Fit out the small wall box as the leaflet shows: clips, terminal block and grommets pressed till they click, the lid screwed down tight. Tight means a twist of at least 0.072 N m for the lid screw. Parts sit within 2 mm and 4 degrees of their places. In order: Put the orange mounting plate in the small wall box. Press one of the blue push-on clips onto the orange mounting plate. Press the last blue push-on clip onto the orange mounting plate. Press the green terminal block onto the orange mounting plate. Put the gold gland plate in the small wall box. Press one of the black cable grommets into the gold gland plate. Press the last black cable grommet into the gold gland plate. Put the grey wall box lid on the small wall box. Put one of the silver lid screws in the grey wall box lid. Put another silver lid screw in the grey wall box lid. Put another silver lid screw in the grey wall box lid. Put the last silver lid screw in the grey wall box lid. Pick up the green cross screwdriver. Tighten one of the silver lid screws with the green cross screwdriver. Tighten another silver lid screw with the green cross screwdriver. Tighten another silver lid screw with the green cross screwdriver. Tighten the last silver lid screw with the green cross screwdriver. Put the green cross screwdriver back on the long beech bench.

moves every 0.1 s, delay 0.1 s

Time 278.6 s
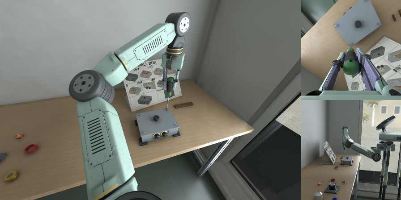C537 R527562362500600500407500538031e460540315 E484537

hold
R500492500
R498482498500497500500
R490473488501478500500
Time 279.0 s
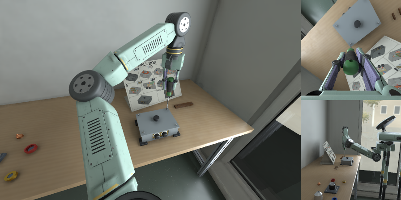C538 R527562362500600500408500539031e460540315 E484537

R481474475501457500500
R473488468500447500500e469478465
R469497465499445500500e465479458
R469499462499445500500e466484457
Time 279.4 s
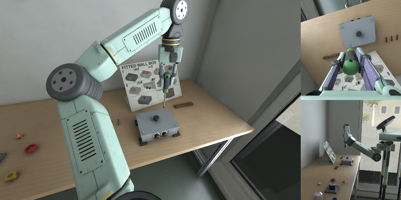C538 R519553353500600501401500487031e453531305 E484537

R468499461499444499500e467493461
R468500461499444499500e467500463
R468501463498445500500e471499461
R469502464498444500500e474499459
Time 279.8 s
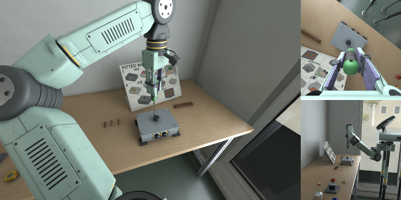C537 R506553337500600502442501419031e439528288 E484537

R472504467499445500500e478499458
R480508477499444500500e484501469
R489512488499447500500e489507487
R496510496499467500500e494508499
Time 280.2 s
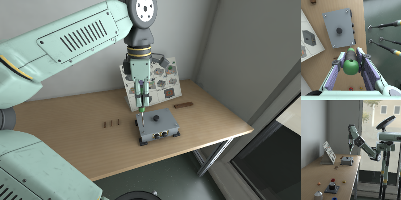C537 R495555324500600501521501402031e429527271 E484537

R498506499e497505501
hold
R500501500500500500500
hold
